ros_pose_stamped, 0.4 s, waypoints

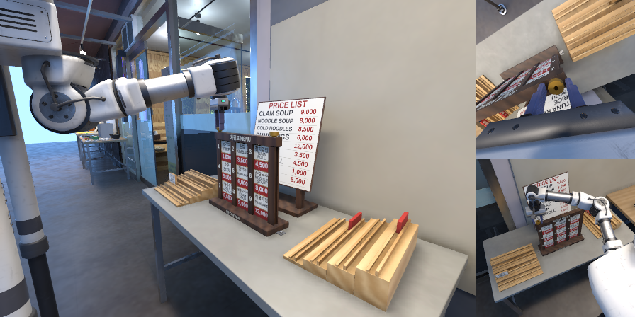R 760 205 348, 1 0 -100, 22 98 0, 38. Base. Camera 231 -630 391, 59 79 -18, 80 -60 -1
pose: {position: {x: 0.7599, y: 0.2053, z: 0.3476}, orientation: {x: 0.109, y: 0.994, z: 0.001, w: 0.007}}
gripper: {position: 0.0379}
base: {forward: 0.0000, left: 0.0000, turn_left: 0.000}

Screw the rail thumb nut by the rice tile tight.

pose: {position: {x: 0.7607, y: 0.2049, z: 0.3471}, orientation: {x: -0.353, y: 0.936, z: -0.002, w: 0.006}}
base: {forward: 0.0001, left: 0.0001, turn_left: 0.000}
